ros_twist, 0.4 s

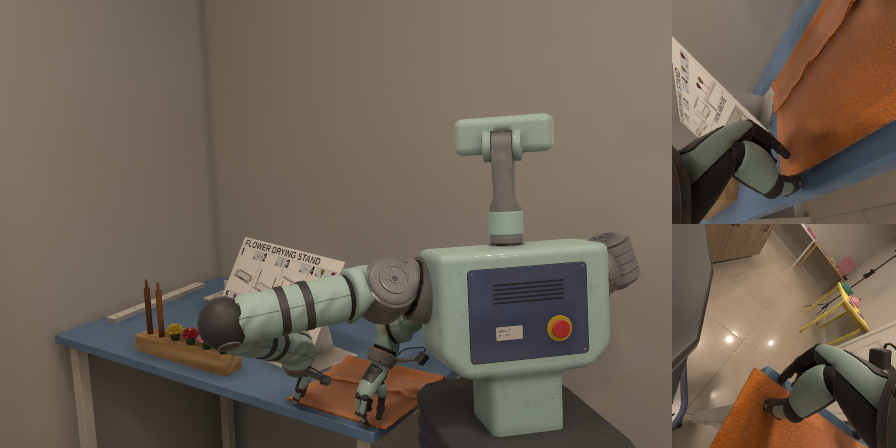R 175 237 14, 8 -6 -100, -54 84 -9, 14, tips 13 20 104, 13 57 105, 5 36 62. L 317 371 14, 19 18 -97, -90 42 -9, 14, tips 10 -21 104, 13 -59 105, 6 -36 63. Base. Camera -1205 565 746, 96 -18 -21, -19 -98 -2

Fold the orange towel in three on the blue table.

right_twist: {linear: {x: 0.005, y: -0.009, z: 0.001}, angular: {x: 0.00, y: 0.00, z: 0.00}}
right_gripper: {position: 0.008}
right_thumb: {thumb_x: 0.001, thumb_y: 0.014, thumb_z: 0.000}
right_index: {index_x: 0.001, index_y: -0.016, index_z: 0.001}
right_middle: {middle_x: 0.000, middle_y: 0.000, middle_z: 0.000}
left_twist: {linear: {x: 0.008, y: -0.005, z: 0.004}, angular: {x: 0.00, y: 0.00, z: 0.00}}
left_gripper: {position: 0.000}
left_thumb: {thumb_x: -0.003, thumb_y: -0.013, thumb_z: -0.002}
left_index: {index_x: 0.000, index_y: 0.018, index_z: 0.001}
left_middle: {middle_x: 0.000, middle_y: 0.000, middle_z: 0.000}
cmd_vel: {linear: {x: 0.000, y: 0.000}, angular: {z: 0.000}}
